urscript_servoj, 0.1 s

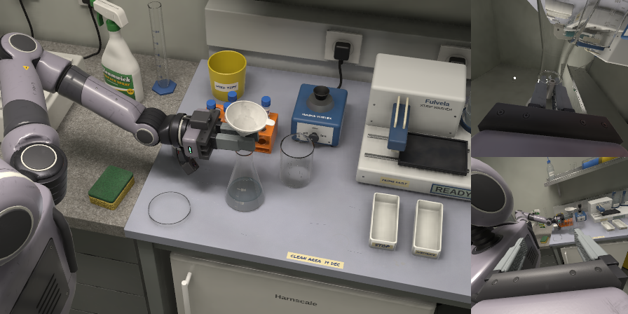R joints 56 26 -11 124 -63 74 -4, 295 -68 355, -17 98 -10, 98 16 -9, 94. L joints 77 126 -105 130 84 29 -6, 361 493 170, 100 -4 9, 4 100 1, 16. Torso joints 386. Camera 580 -441 1102, -18 68 -71, 97 24 -2
servoj([0.9825, 0.4609, -0.1982, 2.1643, -1.1072, 1.2904, -0.0765]) # right
rq_move(0) # right
servoj([1.3482, 2.2006, -1.8382, 2.2610, 1.4731, 0.5142, -0.0974]) # left
rq_move(210) # left
set_torso([0.386])

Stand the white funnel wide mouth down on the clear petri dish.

servoj([0.9816, 0.4615, -0.1968, 2.1652, -1.1064, 1.2906, -0.0766]) # right
servoj([1.3466, 2.2198, -1.7996, 2.2778, 1.4829, 0.4873, -0.0933]) # left
rq_move(215) # left
